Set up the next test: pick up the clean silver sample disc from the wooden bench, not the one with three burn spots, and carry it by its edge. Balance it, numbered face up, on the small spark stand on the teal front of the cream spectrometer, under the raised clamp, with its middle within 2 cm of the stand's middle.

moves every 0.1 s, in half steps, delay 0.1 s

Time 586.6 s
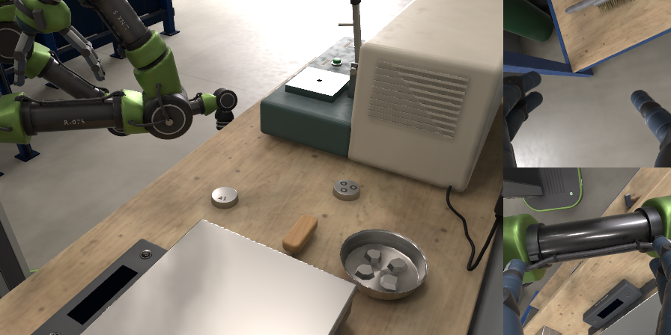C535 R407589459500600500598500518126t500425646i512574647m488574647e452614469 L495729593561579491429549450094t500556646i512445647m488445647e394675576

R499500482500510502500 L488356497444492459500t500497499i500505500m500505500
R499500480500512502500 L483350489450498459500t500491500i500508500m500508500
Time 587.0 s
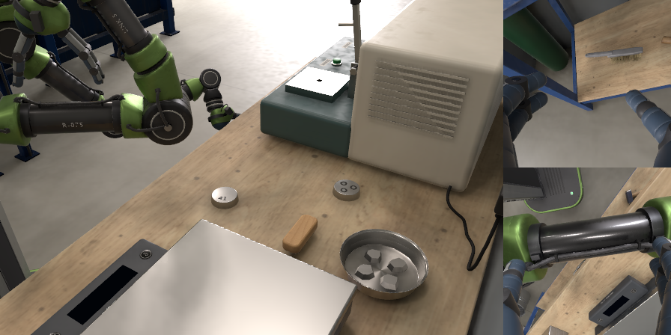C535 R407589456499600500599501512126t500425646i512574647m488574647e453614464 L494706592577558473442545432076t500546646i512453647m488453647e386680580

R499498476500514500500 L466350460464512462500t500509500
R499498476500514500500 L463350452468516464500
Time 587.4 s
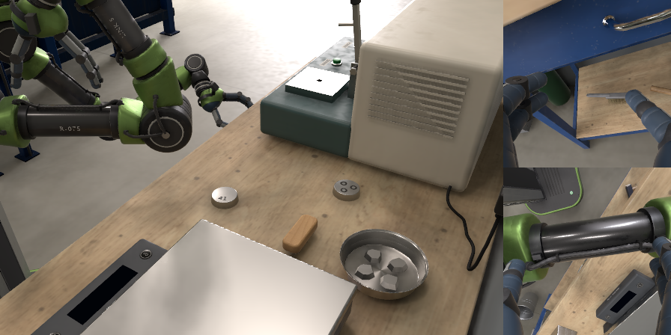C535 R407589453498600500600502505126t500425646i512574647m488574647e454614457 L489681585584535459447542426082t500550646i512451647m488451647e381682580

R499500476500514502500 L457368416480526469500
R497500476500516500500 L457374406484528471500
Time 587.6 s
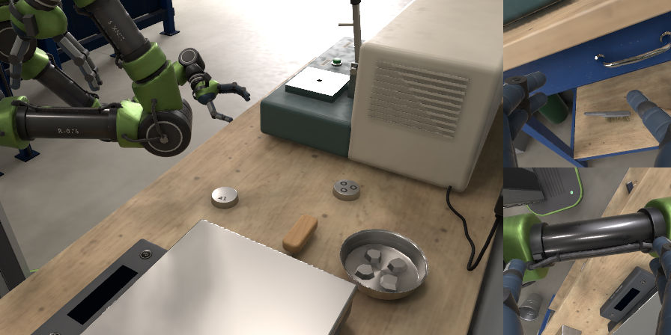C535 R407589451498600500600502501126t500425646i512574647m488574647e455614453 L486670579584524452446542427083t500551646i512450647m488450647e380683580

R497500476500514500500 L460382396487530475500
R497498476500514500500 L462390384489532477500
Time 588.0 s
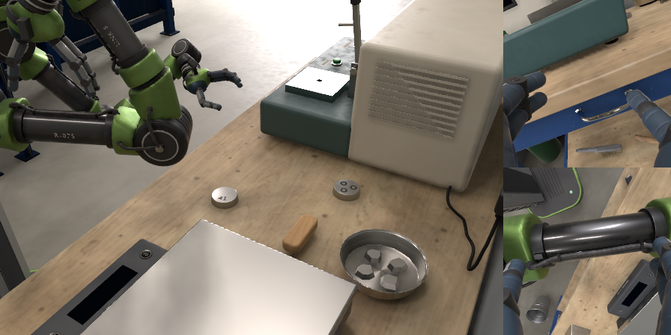C535 R407589447497600500600503493126t500425646i512574647m488574647e455614446 L479651562577509437441545433083t500551646i512450647m488450647e380684577

R497498480500512500500 L478424357497532490500
R495500480500512500500 L486434351498530496500
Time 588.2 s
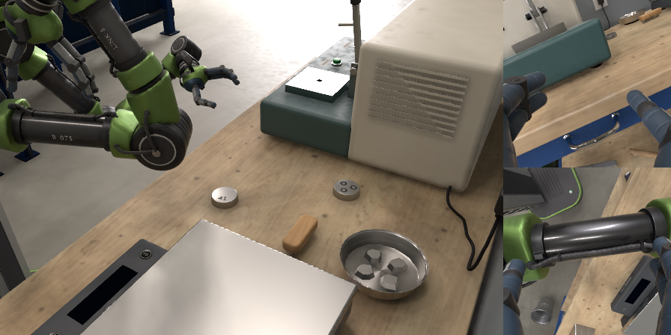C535 R407589445497600501599503489126t500425646i512574647m488574647e455614442 L477644551572505431437546438083t500551646i512450647m488450647e382683575

R495500482498510500500 L493446344500526500500
R495500484498510500500 L501456342502524504500
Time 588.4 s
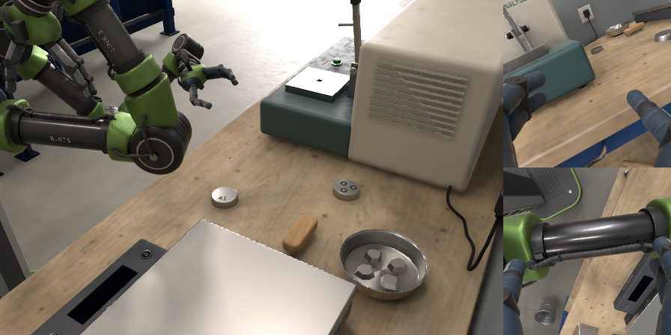C535 R407589444497600501599503486126t500425646i512574647m488574647e454614439 L476638539566504425433547443083t500551646i512450647m488450647e386682572

R495498488500508500500 L505466339505520510500
R497498490500506500500 L511476337505516514500
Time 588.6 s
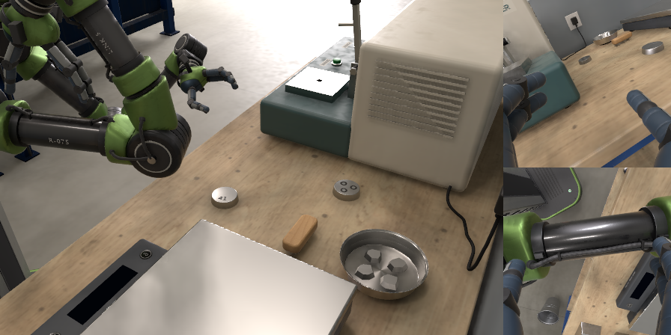C535 R407589443497600500599503483126t500425646i512574647m488574647e454614436 L476635526561506421428546448083t500551646i512450647m488450647e389680567

R498498492500506500500 L513484337507512518500
L515492335509510522500
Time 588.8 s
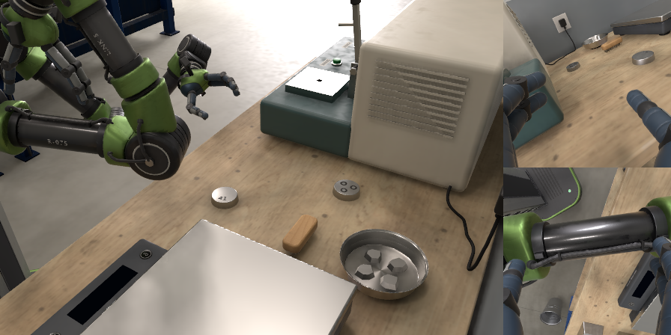C535 R407589442497600500598503481126t500425646i512574647m488574647e454614434 L478634512557510419424544452083t500551646i512450647m488450647e394678562

R496500496 L517500337511506525500
L517508337514502529500
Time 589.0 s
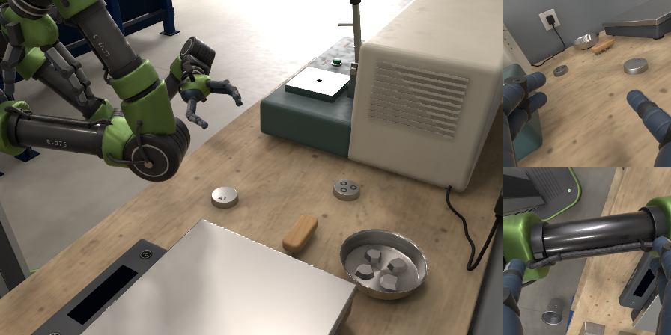C535 R407589441497600500598503480126t500425646i512574647m488574647e454614433 L479633499554515417420540455083t500551646i512450647m488450647e397675556

L513516339516500533500
L509522339518496535500
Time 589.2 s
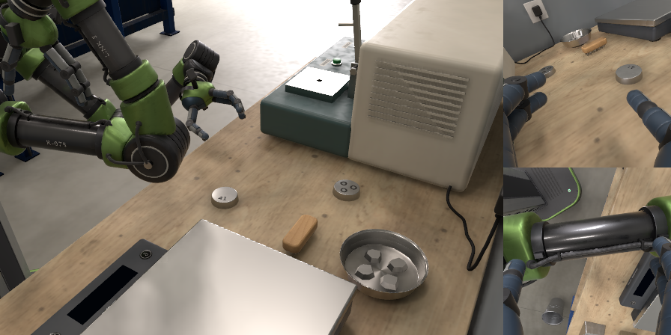C535 R407589441497600500598503480126t500425646i512574647m488574647e454614433 L481634485552523418417535457083t500551646i512450647m488450647e400672549

L506528349520494535500
L502532364520492535500
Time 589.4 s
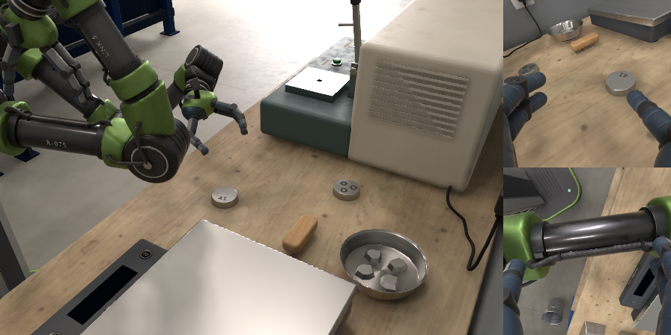C535 R407589441497600500598503480126t500425646i512574647m488574647e454614433 L482636472550532420414529458083t500551646i512450647m488450647e403669542

L500532386520490531500
L497530408518490527500
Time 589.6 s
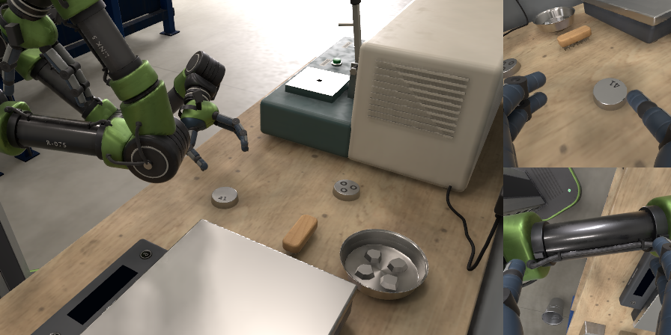C535 R407589441497600500598503480126t500425646i512574647m488574647e454614433 L482639461548541423412523458083t500551646i512450647m488450647e405665535

L494524432513492521500
L495518452511494515500
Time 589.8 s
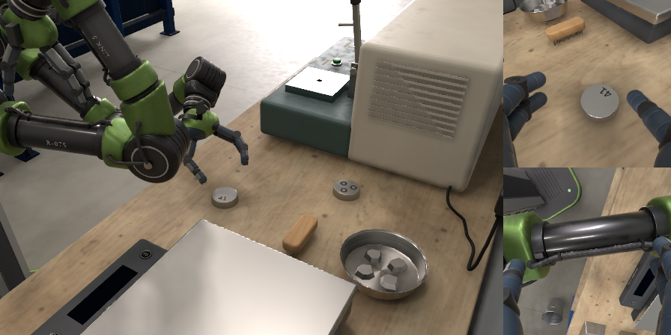C535 R407589441497600500598503480126t500425646i512574647m488574647e454614433 L482642454547549426412518456083t500551646i512450647m488450647e406662529

L494512470507496510500
hold
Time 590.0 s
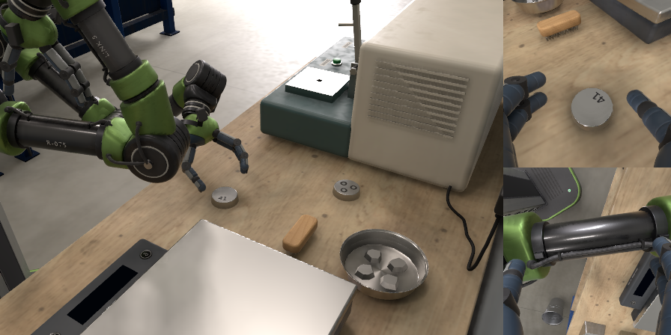C535 R407589441497600500598503480126t500425646i512574647m488574647e454614433 L482644450546553428412516455083t500551646i512450647m488450647e406660526

hold
hold
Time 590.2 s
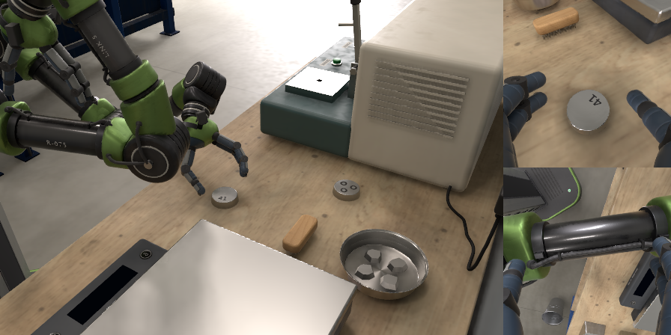C535 R407589441497600500598503480126t500425646i512574647m488574647e454614433 L481644449545554429412515455083t500551646i512450647m488450647e406660525

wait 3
R496498502
R494496504 L496496504
hold
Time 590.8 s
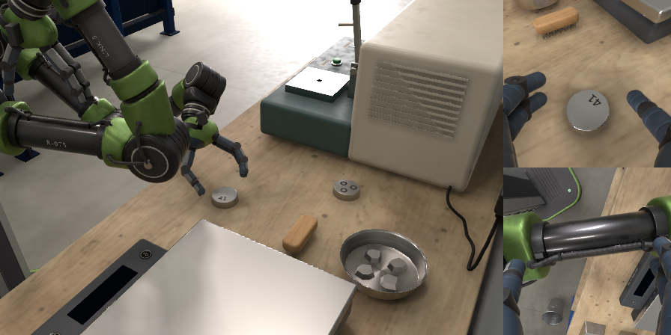C535 R407589441497600500598503480126t500425646i512574647m488574647e454614433 L481645449545554429412515455083t500551646i512450647m488450647e406660525

hold
hold
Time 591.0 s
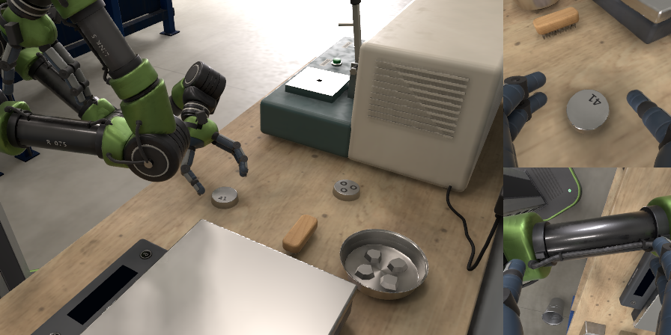C535 R406588441497600500598503480126t500425646i512574647m488574647e454613433 L481644449545554429412515455083t500551646i512450647m488450647e406660525

hold
L498506500
L498514498
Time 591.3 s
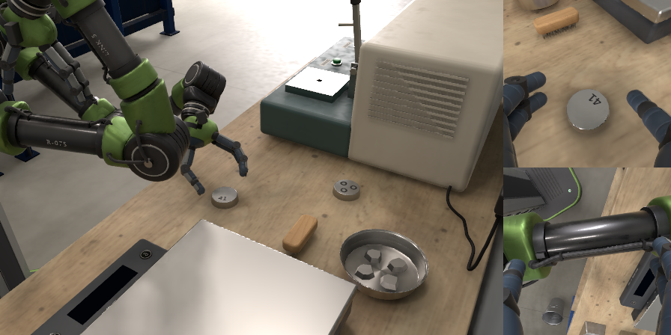C535 R406588441497600500598503480126t500425646i512574647m488574647e454613433 L481644449545554429412515455083t500551646i512450647m488450647e406660525

L496524498t500496500i500503500m500503500
L496530498t500497500
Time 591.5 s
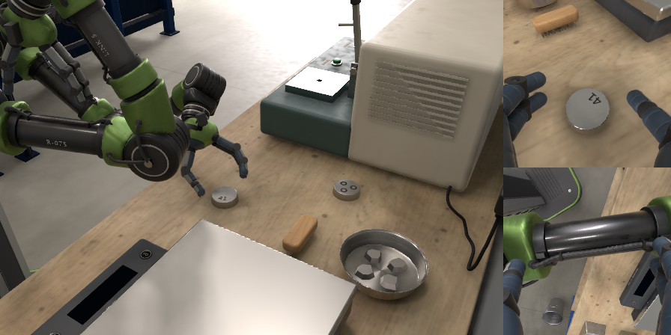C535 R406588441497600500598503480126t500425646i512574647m488574647e454613433 L481646449545554429412515455083t500551646i512450647m488450647e406660525

L496532498500500500500t500493500i500506500m500506500
L498530500t500483498i500513499m500513499
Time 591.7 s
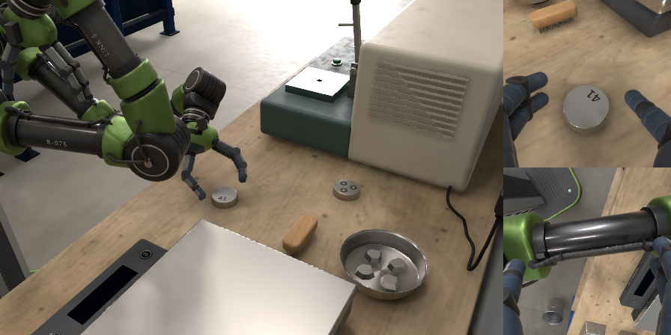C535 R406588441497600500598503480126t500425646i512574647m488574647e454613433 L481648448545554429412515455078t500548646i512453647m488453647e405661525

L498526500t500497500i500502500m500502500
L498520502t500503500i500499500m500499500
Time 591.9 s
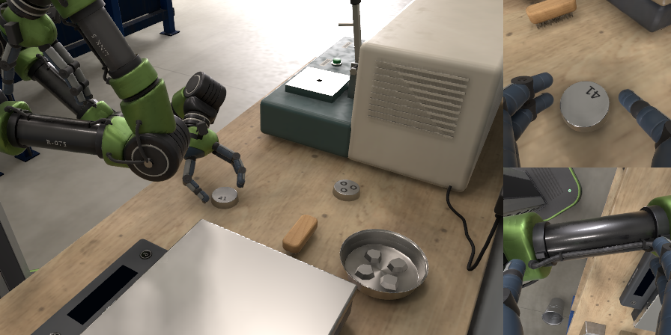C535 R406588441497600500598503480126t500425646i512574647m488574647e454613433 L481651448545554429412515455062t500538645i512460646m488460646e404662526

hold
hold
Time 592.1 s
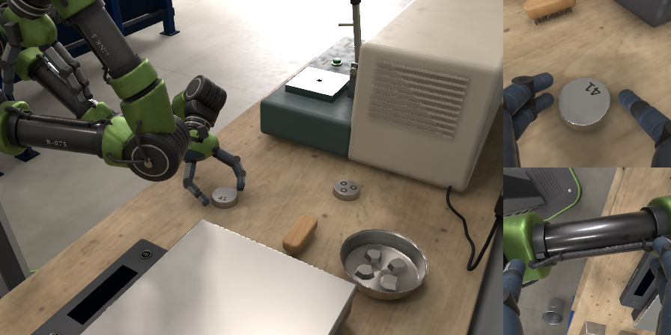C535 R406588441497600500598503480126t500425646i512574647m488574647e454613433 L481653448545554429412515455068t500543645i512457647m488457647e403663526

hold
Lt500495500i500504500m500504500
Lt500488500i500512500m500512500
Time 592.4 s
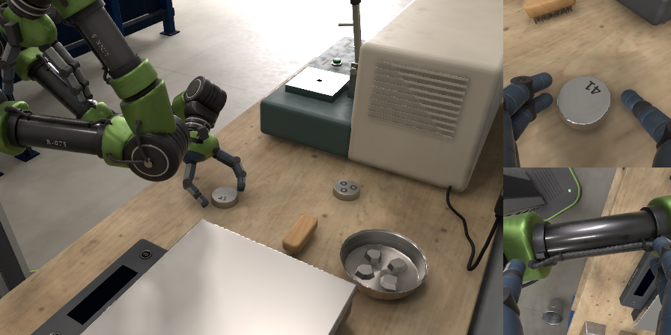C535 R406588441497600500598503480126t500425646i512574647m488574647e454613433 L481653448545554429412515455071t500544645i512457646m488457646e403663526

Lt500488500i500512500m500512500
Lt500488500i500512500m500512500
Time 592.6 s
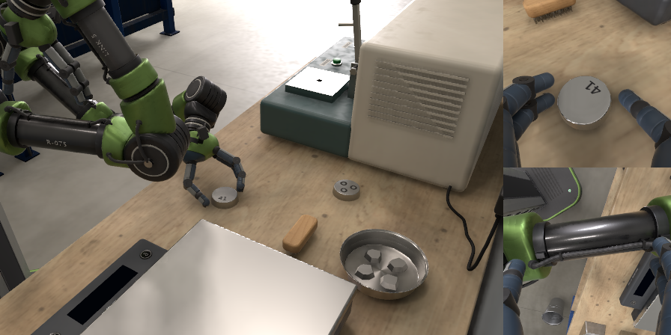C535 R406588441497600500598503480126t500425646i512574647m488574647e454613433 L481653448545554429412515455061t500539645i512461647m488461647e403663526

Lt500496500i500502500m500503500
Lt500485496i500509498m500512498
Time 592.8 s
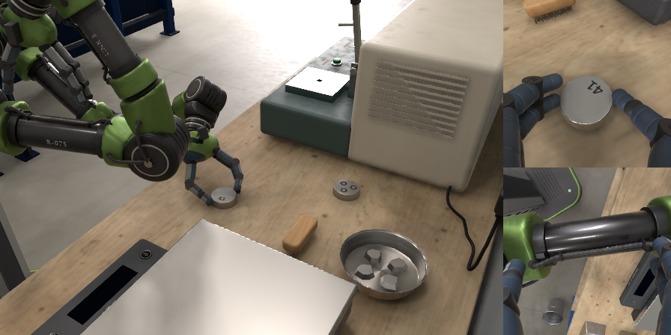C535 R406588441497600500598503480126t500425646i512574647m488574647e454613433 L481653448545554429412515455049t500534646i512468647m488466647e403663526

Lt500474490i500517495m500522494
Lt500469488i500521494m500527492
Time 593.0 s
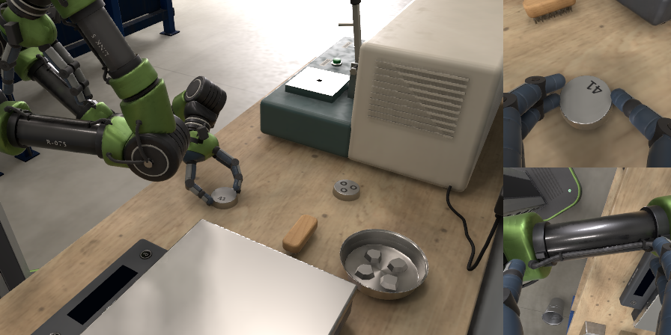C535 R406588441497600500598503480126t500425646i512574647m488574647e454613433 L481653448545554429412515455047t500532645i512471646m488465647e403663526

Lt500474490i500514495m500530491
Lt500474491i500510497m500539489
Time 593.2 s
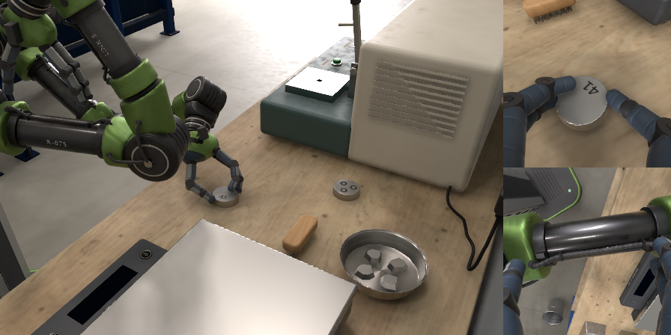C535 R406588441497600500598503480126t500425646i512574647m488574647e454613433 L481653448545554429412515455036t500526643i512484643m488462647e403663526

Lt500477492m500541488
Li500502500
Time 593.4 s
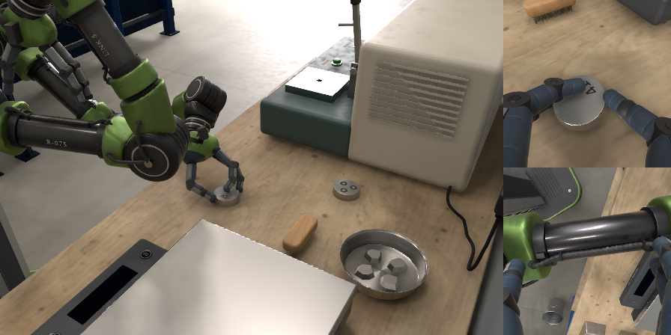C535 R406588441497600500598503480126t500425646i512574647m488574647e454613433 L481653448545554429412515455032t500525643i512491640m488460647e403663526

Lt500479493i500499501m500534492
Lt500481494i500497501m500533492
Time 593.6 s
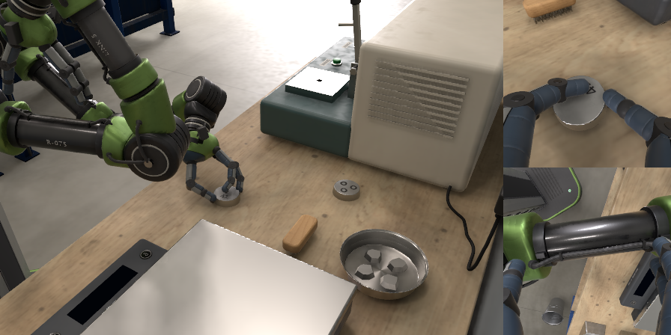C535 R406588441497600500598503480126t500425646i512574647m488574647e454613433 L481653448545554429412515455031t500525643i512493640m488460647e403663526

Lt500483495i500496502m500531493
L498488502t500485496i500496502m500532493
L498472502500498500500m500535492
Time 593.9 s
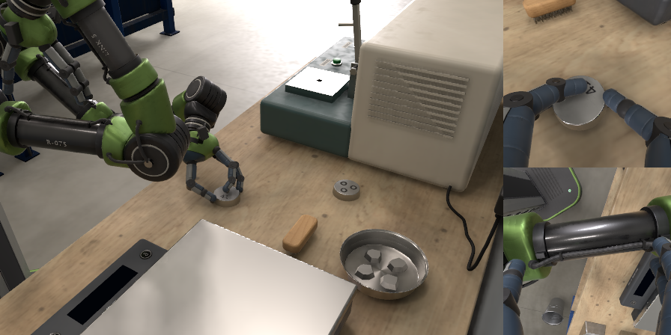C535 R406588441497600500598503480126t500425646i512574647m488574647e454613433 L481653448545554429412515455032t500525643i512491641m488460647e403663526

L503446510500496500500m500534492
L511420519500494500500i500498500m500532492
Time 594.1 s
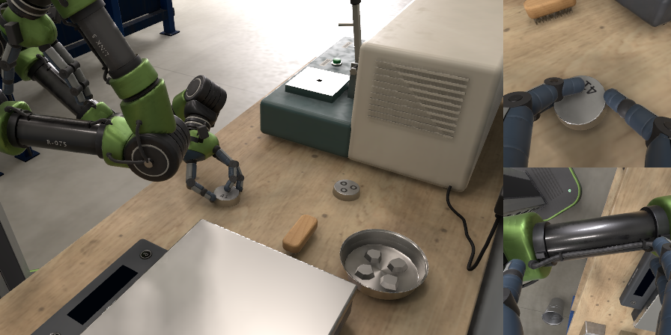C535 R406588441497600500598503480126t500425646i512574647m488574647e454613433 L481652448545555429412515455034t500526644i512489642m488461647e403663526

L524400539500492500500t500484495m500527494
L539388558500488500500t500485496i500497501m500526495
